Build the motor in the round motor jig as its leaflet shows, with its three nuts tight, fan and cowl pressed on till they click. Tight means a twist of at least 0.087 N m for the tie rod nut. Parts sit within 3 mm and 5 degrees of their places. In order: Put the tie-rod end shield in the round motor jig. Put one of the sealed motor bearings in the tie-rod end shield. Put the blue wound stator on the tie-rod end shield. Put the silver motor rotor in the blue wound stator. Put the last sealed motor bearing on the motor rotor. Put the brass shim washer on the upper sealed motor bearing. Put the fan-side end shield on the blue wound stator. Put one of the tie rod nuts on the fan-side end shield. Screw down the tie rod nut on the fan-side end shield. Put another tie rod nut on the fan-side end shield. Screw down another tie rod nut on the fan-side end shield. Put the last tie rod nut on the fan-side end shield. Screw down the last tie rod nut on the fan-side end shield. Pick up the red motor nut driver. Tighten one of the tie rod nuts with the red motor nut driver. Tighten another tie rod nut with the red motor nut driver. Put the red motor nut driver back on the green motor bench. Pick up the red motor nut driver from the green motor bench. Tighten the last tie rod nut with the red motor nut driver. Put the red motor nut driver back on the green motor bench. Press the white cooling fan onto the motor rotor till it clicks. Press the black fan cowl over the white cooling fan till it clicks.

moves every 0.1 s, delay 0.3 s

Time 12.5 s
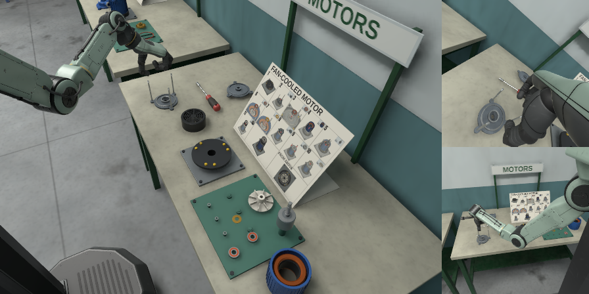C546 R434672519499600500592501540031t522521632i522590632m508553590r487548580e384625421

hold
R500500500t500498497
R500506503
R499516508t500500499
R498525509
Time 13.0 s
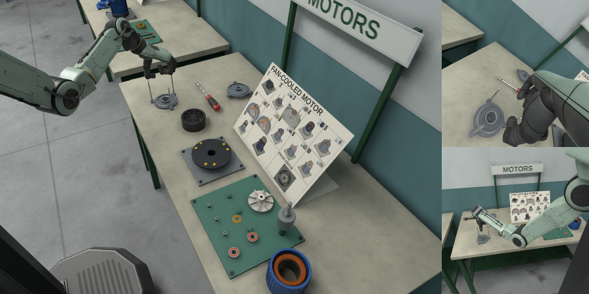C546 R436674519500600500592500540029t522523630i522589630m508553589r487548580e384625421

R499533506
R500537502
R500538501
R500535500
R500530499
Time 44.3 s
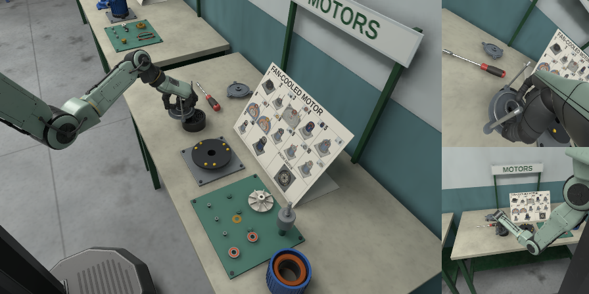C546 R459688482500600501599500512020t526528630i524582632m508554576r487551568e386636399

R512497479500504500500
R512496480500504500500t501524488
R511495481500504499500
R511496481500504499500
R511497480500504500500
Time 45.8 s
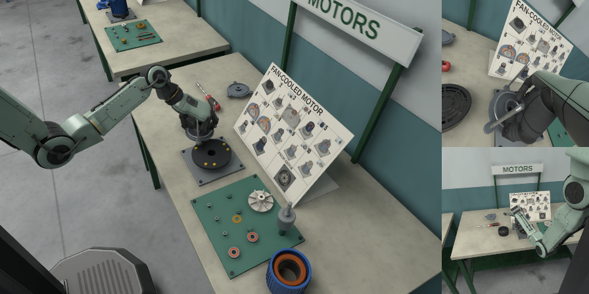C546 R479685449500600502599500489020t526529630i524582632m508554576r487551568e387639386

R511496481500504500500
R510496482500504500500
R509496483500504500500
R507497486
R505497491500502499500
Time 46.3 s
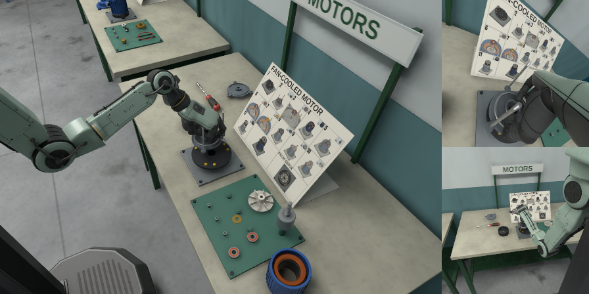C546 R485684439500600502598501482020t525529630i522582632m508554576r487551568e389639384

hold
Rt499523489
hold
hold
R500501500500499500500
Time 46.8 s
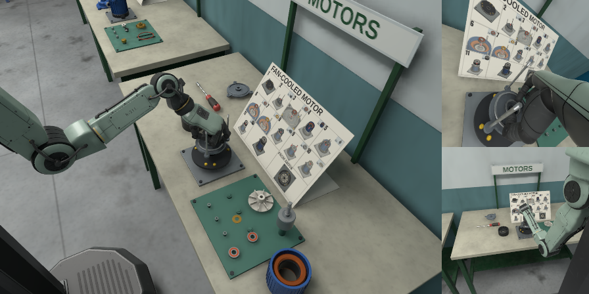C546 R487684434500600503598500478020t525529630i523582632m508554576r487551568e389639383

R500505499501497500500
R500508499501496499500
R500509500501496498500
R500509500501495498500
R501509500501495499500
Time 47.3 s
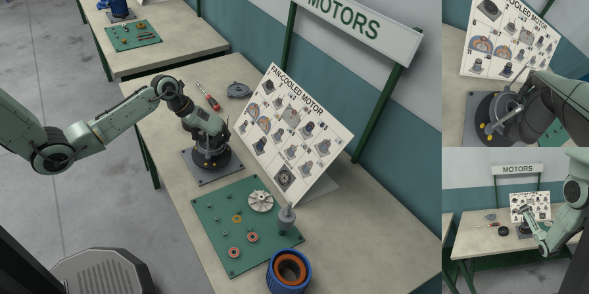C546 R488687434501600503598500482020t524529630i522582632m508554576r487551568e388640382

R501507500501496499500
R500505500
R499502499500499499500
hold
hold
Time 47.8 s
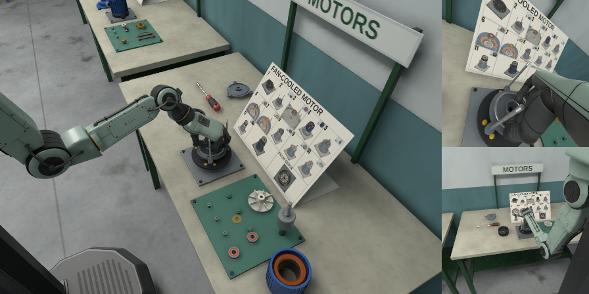C546 R488692435502600504599498489020t524529630i522582632m508554576r487551568e387640380

R500498500
hold
R500500500500501500500
R500503500501503500500
R500504500
R500504500
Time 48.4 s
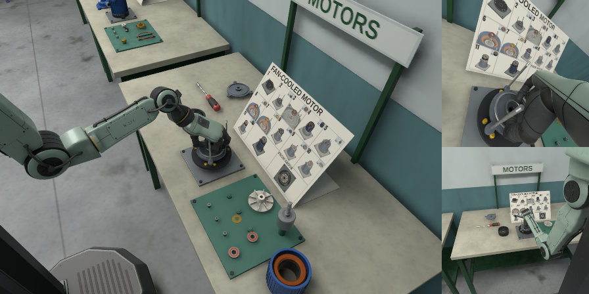C546 R488692435503600504599497490020t524529630i522582632m508554576r487551568e386640380

R499504500t499523489i505476486
R499503500500500500500
R500501500
hold
hold
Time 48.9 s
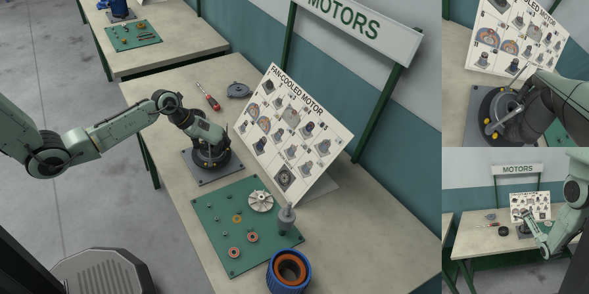C546 R488696435503600505599498487020t523529630i522582632m508554576r487551568e387640380

R500499500
R500498500
R500497500500501500500
R500498500500502500500
R500499500
R500500500
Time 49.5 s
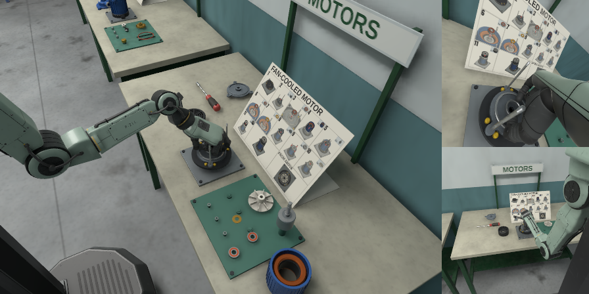C546 R488696435503600505599498487020t523529630i523582632m508554576r487551568e387640380

hold
hold
R500502500t500512496i503487494
Rt500501500i500499500
Rt500499500i500501500
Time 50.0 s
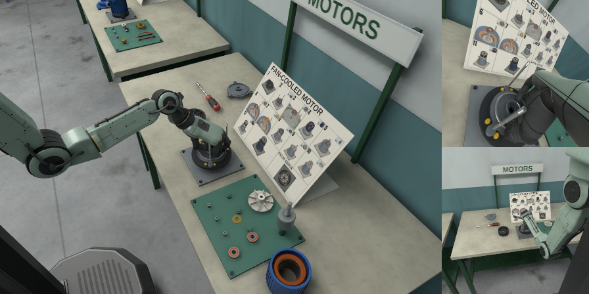C546 R488696435503600505599498485020t522529630i523582632m508554576r487551568e387640381

hold
Rt500498500i500502500
Rt500498500i500502500
R499500499t500494500i499506500m500500501r500500501
Rt499494501i499508499m500499506r500498505
Rt499497500i499505499m500499507r500497508
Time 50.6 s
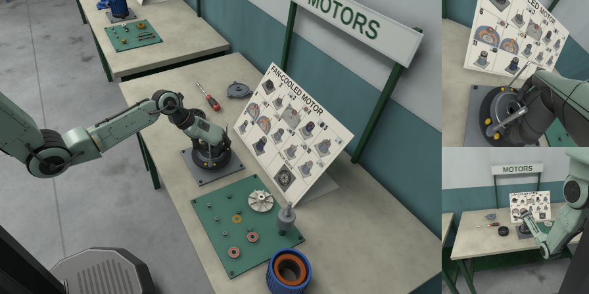C546 R488696435503600505599498485023t522527630i523583632m508554576r487551568e387640381

Rt500500499i500502499m500500507r500497508
R500496500m500500507r500499506
R500489500m500499506r500500504
R500480500500500500500m500499505
R500472500499500500500
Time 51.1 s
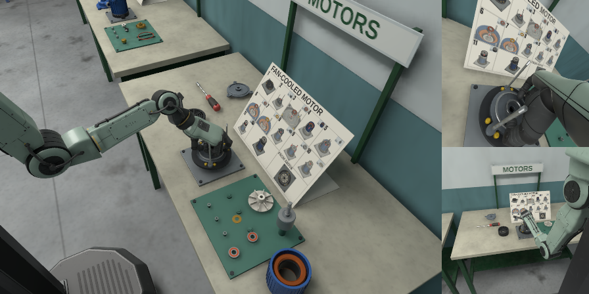C546 R488696435503600504599498485030t522522629i522590631m508553583r487548576e387640381

R500465500498500501500r500500501
R500459500
R501456501498500502500
R501456501
R500461501498500502500
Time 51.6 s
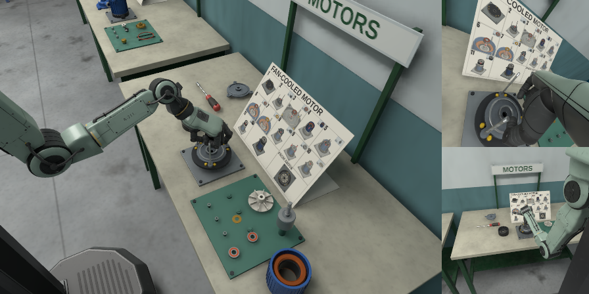C546 R488682434502600503599498485030t522523629i522590631m508552589r487548579e389639382

R500469501
R500480501
hold
R500499500
hold
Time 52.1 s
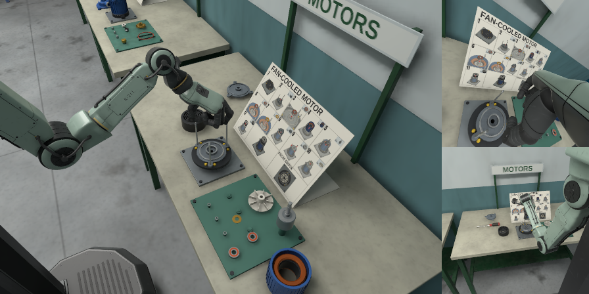C546 R488661435500600501599500485030t522523629i522590631m508552589r487548580e394637386

hold
R502502490t500503500i500497500
R504505479t500504500i500495500
R507510465t500504500
R509513455t500503500i500496500
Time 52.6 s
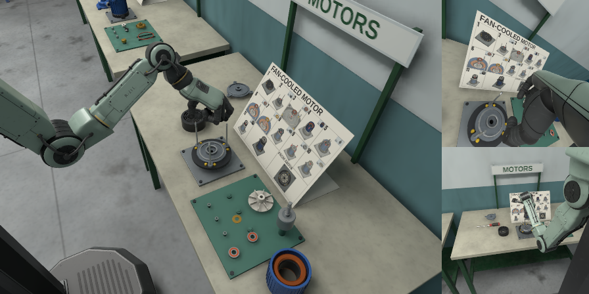C546 R488661433500600500599500485029t522523629i522590631m508552589r487548580e394637386

R509514448t500501499i500498499
R510515444t500506498i501493497m500500497r500500497
R510515443t500501500i500499500m499500500r499500500
R510515443t500502500i500497500r500501500
R510515444t500499501i499503501m500500502r500500502
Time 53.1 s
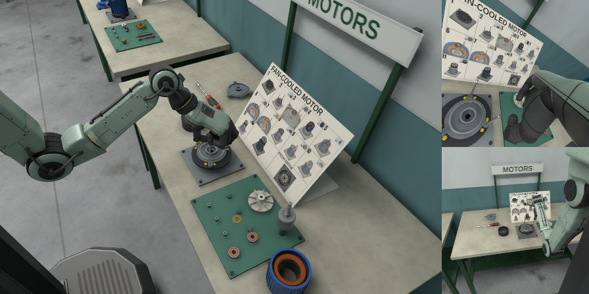C546 R493668408500600501599501485020t522528628i523583630m508552589r487548579e389640375

R510516443499501500500i500502500
R511516443
R510516443
R510515444
R510515445499501499500
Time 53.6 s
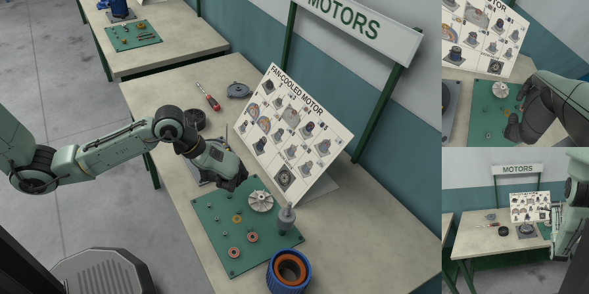C546 R499676377499600501599501485019t522529629i523584630m508552590r487548580e387641367

R510514448
R509513454
R506509465
R504506477
R502503489
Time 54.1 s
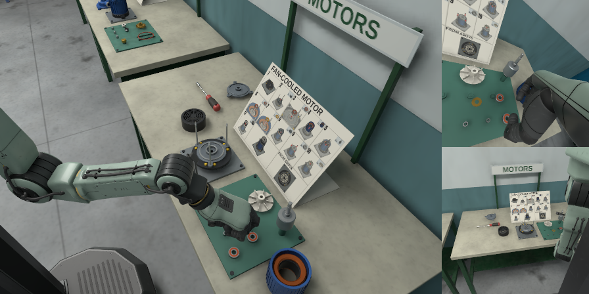C546 R505684348499600501599501484020t522529629i523584630m508552590r487548580e390640361

hold
hold
hold
hold
R500508502
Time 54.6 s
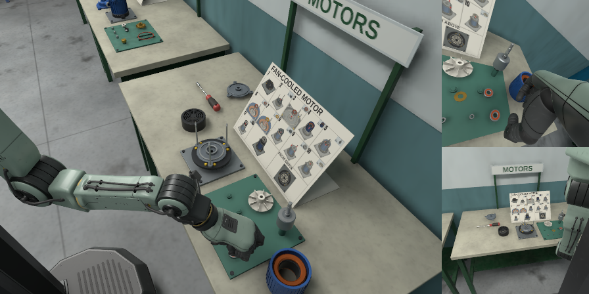C546 R506686341500600500599500484020t522529629i523584630m508552590r487548580e392640360

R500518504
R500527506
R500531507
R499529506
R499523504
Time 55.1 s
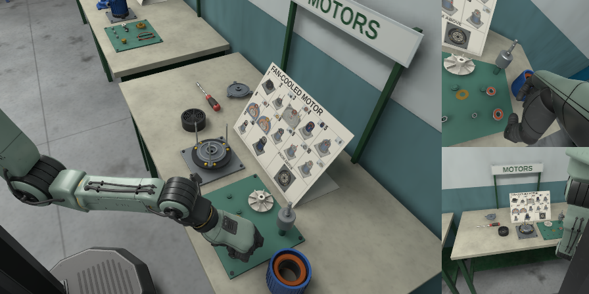C546 R506693343500600500599500484020t522529629i523584630m508552590r487548580e391640360

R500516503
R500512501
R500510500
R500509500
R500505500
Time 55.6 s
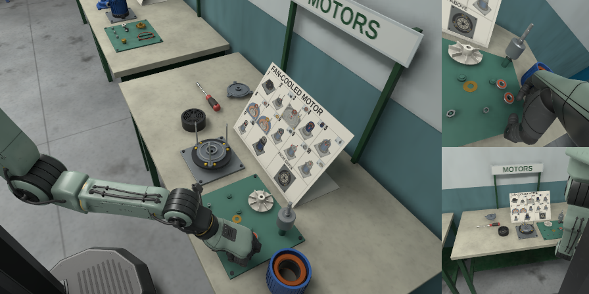C546 R506705345500600500599500484020t522529629i523584630m508552590r487548580e391640361

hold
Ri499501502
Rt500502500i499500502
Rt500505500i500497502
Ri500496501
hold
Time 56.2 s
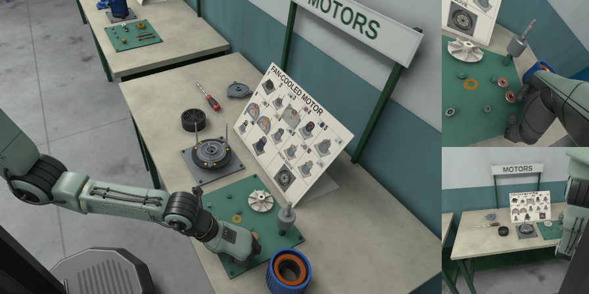C546 R506706345501600500599499484019t522529629i523582629m508552590r487548580e391640361

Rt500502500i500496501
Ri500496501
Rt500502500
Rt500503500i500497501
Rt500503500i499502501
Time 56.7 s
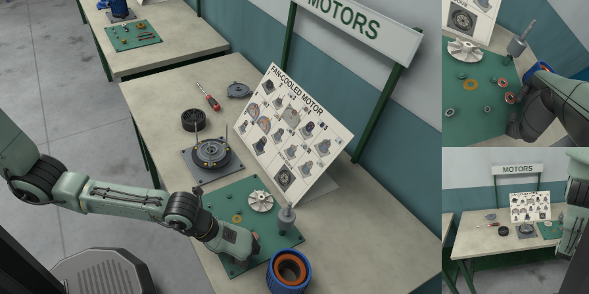C546 R506707345501600500599499484010t522535629i524576629m508552590r487548580e391640361

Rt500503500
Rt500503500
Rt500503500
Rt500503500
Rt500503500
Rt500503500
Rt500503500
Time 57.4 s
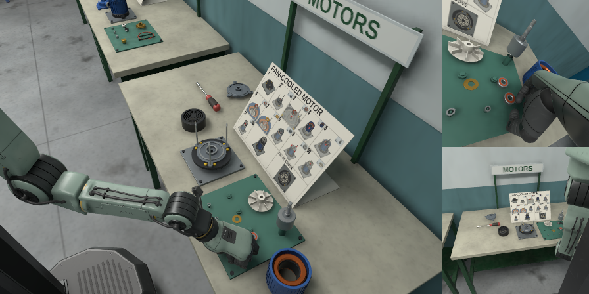C546 R506707345501600500599499484004t522541629i524575629m508552590r487548580e391640361

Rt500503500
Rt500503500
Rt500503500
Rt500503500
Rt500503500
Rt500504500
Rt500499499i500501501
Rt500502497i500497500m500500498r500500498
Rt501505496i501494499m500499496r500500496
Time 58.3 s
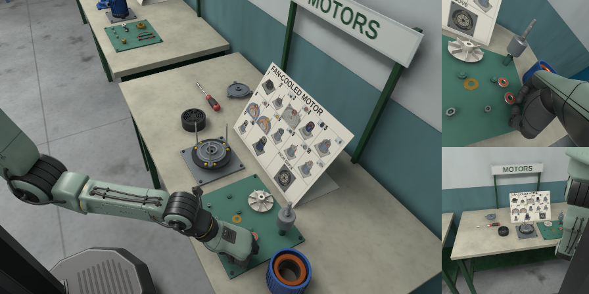C546 R506707345501600500599499484000t522549629i524575629m508552590r487548580e391640361

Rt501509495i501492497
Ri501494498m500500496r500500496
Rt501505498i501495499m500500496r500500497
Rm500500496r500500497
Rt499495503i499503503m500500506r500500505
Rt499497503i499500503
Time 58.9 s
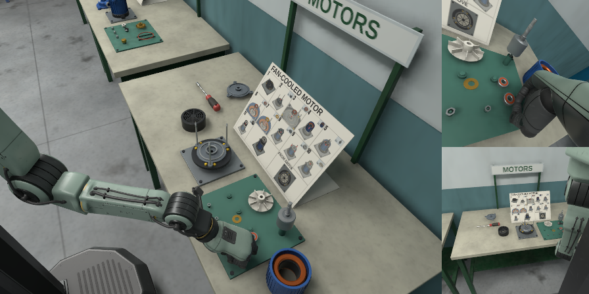C546 R506707345500600500599500484000t523554625i525569627m508552585r487548575e391640361

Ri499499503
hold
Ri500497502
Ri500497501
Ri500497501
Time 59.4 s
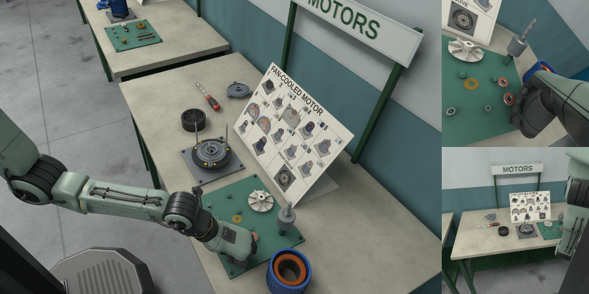C546 R506707345501600500599499484000t522550629i525568629m508552590r487548579e391640361

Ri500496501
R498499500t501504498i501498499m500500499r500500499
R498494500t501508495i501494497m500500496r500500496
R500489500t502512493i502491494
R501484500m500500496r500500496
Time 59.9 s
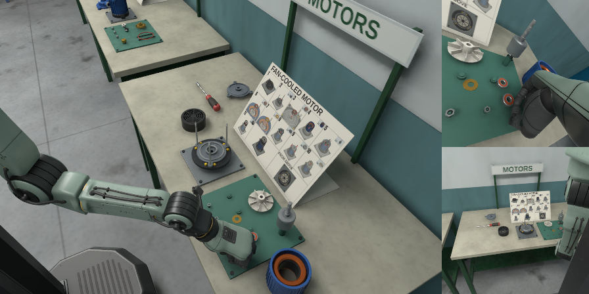C546 R506706345500600500599500484000t522549629i525565631m508552590r487548579e391640361

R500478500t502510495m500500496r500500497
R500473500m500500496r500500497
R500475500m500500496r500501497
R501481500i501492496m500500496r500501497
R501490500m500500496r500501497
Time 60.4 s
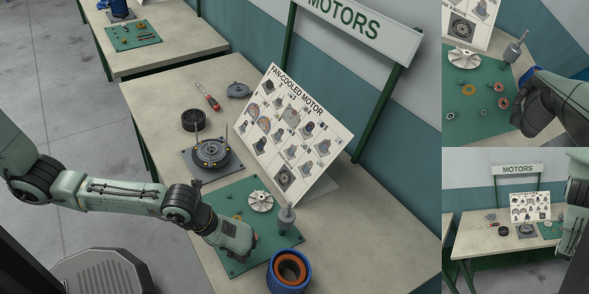C546 R506696345500600500599500484000t522551628i525565630m508552583r487548573e390640361

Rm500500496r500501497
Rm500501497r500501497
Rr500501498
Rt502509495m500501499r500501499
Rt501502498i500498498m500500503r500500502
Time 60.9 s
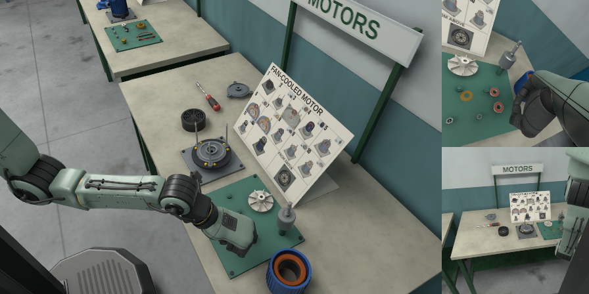C546 R506691345500600500599500484000t522551628i525565630m508553577r487550568e391640361

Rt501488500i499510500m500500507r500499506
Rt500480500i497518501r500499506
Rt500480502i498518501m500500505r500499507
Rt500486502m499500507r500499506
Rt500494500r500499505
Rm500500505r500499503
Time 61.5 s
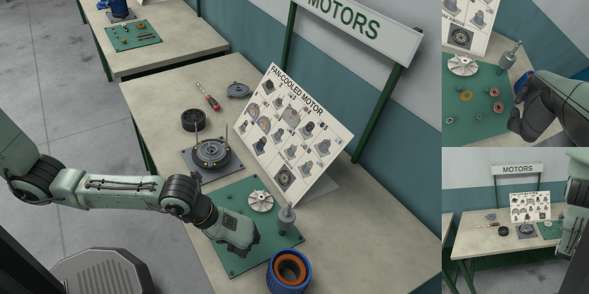C546 R506691345500600500599500484013t522534629i523580630m508553583r487550574e391640361

R500501501
R503509504500501500500
R506518507500502500500
R508524509500503500500
R509526510
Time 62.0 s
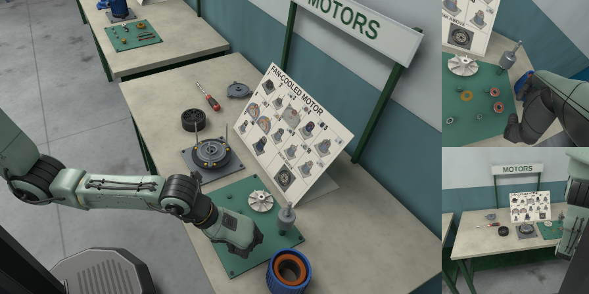C546 R506693346500600500599500483021t522529629i523584630m508553590r487548580e391640361

R506521507500502499500
R503515503
R500512501
R500510500
R500506500
